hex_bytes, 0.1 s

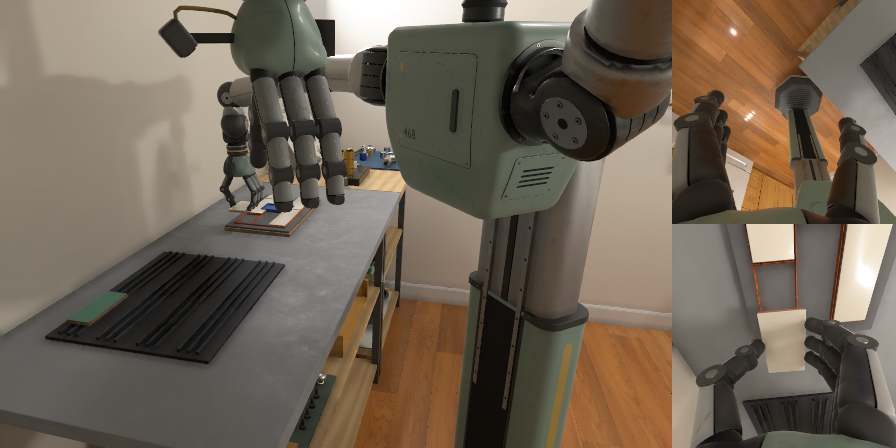R -277 452 1408, 3 100 -1, 97 -4 -25, 45, tips 0 -31 145, 23 32 147, 0 32 147, -23 32 147. L -52 113 457, 0 100 0, -42 0 91, 126, tips 0 76 145, 23 -74 147, 0 -74 147, -23 -74 147. Base. Camera 537, 0 35 94, 100 0 0

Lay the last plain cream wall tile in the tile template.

8B07FB865800800800C2A800800800800800800800800800800800800800800800800800800000800800800800800800800800800800800800800800800
